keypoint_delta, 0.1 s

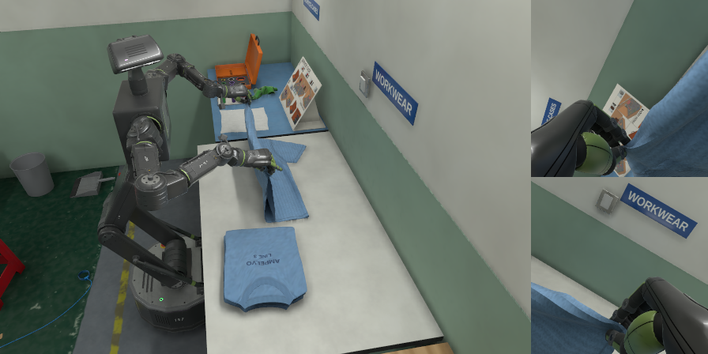R -10 893 1211, 36 89 28, 89 -42 20, 0, tips 17 31 123, 21 47 125, 3 44 124, -12 47 121, -28 88 110. L -113 927 1820, 35 81 48, -89 45 -11, 0, tips 11 -43 123, 23 -53 126, 5 -49 126, -12 -47 122, -28 -49 110. Base. Camera 1173, -1 61 79, 100 2 0

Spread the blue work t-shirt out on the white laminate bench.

R479527495486504501487506501t503532486i497480490m502493496r500500500l500501500 L477526497490504498490506498t509467482i496522489m500512493r500499500l500500500 B500500500
